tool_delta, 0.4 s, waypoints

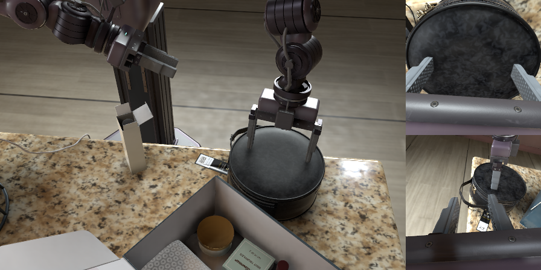R -70 545 673, 90 41 -14, -2 -28 -96, 40. L 152 664 552, -7 98 -21, 95 0 -31, 110. Camera 759, -1 75 66, 100 1 0

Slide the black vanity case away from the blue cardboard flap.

R501498508497502496500 L507485512503503508500
